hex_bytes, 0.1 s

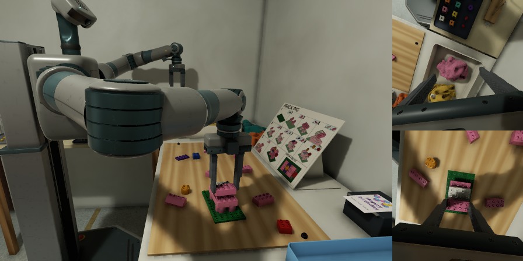R 93 343 571, 0 100 0, 98 0 21, 62. L -126 138 1429, 0 100 0, -59 0 81, 128. Base. Camera 429, 0 28 96, 100 -2 0

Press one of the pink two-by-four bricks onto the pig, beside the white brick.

80E8138098008008009B5800800800800800800000800800800
